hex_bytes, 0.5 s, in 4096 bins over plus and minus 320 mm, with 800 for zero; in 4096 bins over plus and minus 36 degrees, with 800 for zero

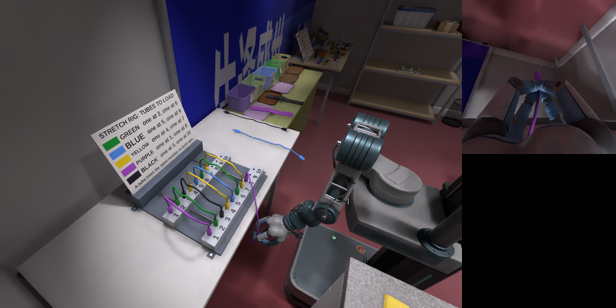R 124 846 442, -62 78 8, -64 -44 -63, 1, tips 0 -9 157, 9 0 159, 0 11 160, -14 0 159. Base. Camera 1515, 1 66 75, 100 -1 0

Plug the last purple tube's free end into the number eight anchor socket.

7EE7E16957FD81A7E8FFF800800800800800800800800800800800800800800800
